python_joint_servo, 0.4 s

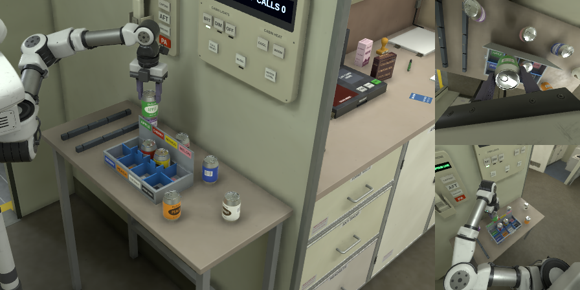R joints -62 107 71 103 69 103 96, 694 55 250, 1 1 -100, 60 -80 0, 51. Torso joints 631. Base. Camera -72 -1359 1152, 49 67 -56, 82 -57 4
arm.servo_j([-1.078, 1.871, 1.245, 1.803, 1.208, 1.801, 1.677])
arm.gripper.move(0.051)
torso.move(0.631)
base.move(0.000, 0.000, 0.000)

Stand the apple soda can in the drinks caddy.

arm.servo_j([-1.245, 1.835, 1.318, 1.951, 1.234, 1.702, 1.678])
arm.gripper.move(0.042)
